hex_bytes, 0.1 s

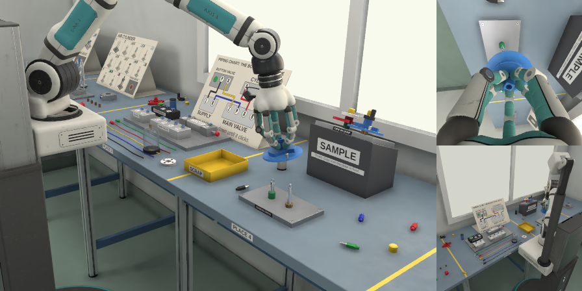R 165 411 1172, 20 98 -5, 94 -21 -28, 18, tips 0 -16 147, 15 -5 146, 10 14 147, -10 14 147, -17 -6 147. Base. Camera 590, 0 34 94, 100 -1 0

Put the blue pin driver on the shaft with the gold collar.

7A387F89F8987E08BEFB0800800800800800800800800800800800800800800800800800800
